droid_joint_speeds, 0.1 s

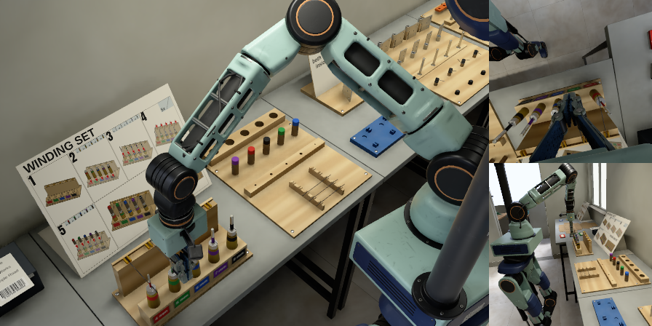R joints -21 58 56 101 -58 56 -88, 281 437 128, 0 0 -100, -17 98 0, 0. Torso joints 428. Base. Camera -303 677 1049, 60 -39 -70, -54 -84 1

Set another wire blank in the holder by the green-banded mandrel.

[-0.04, 0.05, -0.02, -0.08, -0.01, 0.01, -0.02, 1.00, 0.000, 0.000, 0.000, 0.00]
